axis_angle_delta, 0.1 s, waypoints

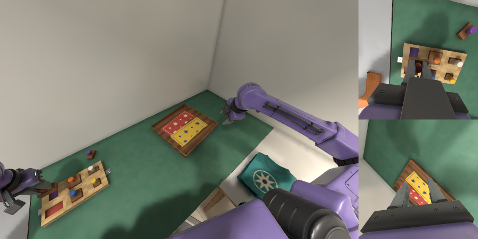R 466 -385 185, 41 -5 -91, -89 20 -41, 49. L 419 432 104, 18 6 -98, 32 -95 0, 19. Base. Camera 127 -25 618, 66 -22 -72, -32 -95 0

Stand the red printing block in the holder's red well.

right position: 0.0 -0.1 0.0; rotation: -0.70 -0.50 0.52 0.1
left position: -5.5 -0.4 -2.2; rotation: -0.54 0.72 0.44 1.3; gripper: 0.0
base: 0.0 0.0 0.0
